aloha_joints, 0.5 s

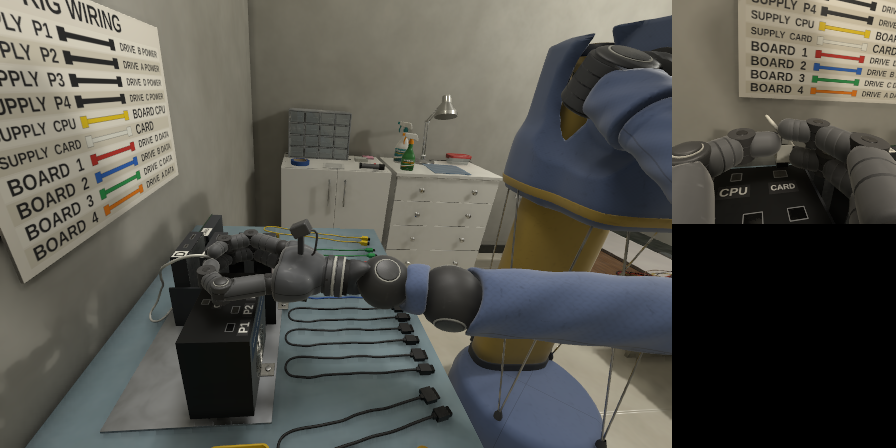R joints 64 2 104 104 -10 -7 28, 388 -1050 983, -16 -99 0, -99 16 2, 2, tips 0 -14 157, 15 3 159, -15 16 160. Torso joints 684. Base. Camera 788 -901 1231, -91 9 -41, 7 100 7
[1.116, 0.034, 1.808, 1.817, -0.172, -0.125, 0.486, 0.01, 0.000, -0.014, 0.157, 0.015, 0.003, 0.159, -0.015, 0.016, 0.160, 0.684, 0.000, 0.000, 0.000]

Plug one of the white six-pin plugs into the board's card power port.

[1.082, 0.030, 1.817, 1.765, -0.217, 0.011, 0.467, 0.00, 0.000, -0.003, 0.151, 0.015, -0.005, 0.153, -0.015, 0.004, 0.154, 0.684, 0.000, 0.000, 0.000]
